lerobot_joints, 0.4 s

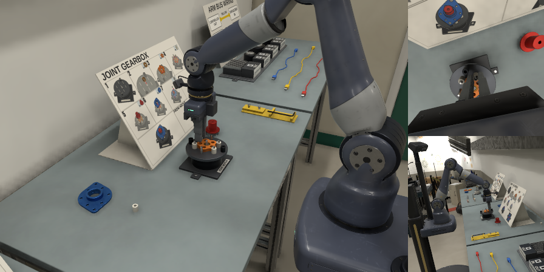R joints 9 33 91 0 55 -9, 494 -68 79, 1 0 -100, -1 -100 0, 13. Torso joints 489. Base. Camera 129 710 584, 36 -78 -51, -91 -41 0
{"j1.pos": 9.0, "j2.pos": 33.3, "j3.pos": 90.7, "j4.pos": 0.2, "j5.pos": 55.4, "j6.pos": -8.8, "grip.pos": 12, "t1.pos": 489.1, "forward.pos": 0.0, "left.pos": 0.0, "turn_left.pos": 0.0}

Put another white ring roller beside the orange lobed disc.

{"j1.pos": 9.0, "j2.pos": 33.0, "j3.pos": 90.4, "j4.pos": 0.2, "j5.pos": 56.1, "j6.pos": -8.7, "grip.pos": 25, "t1.pos": 489.2, "forward.pos": 0.1, "left.pos": 0.2, "turn_left.pos": 0.0}
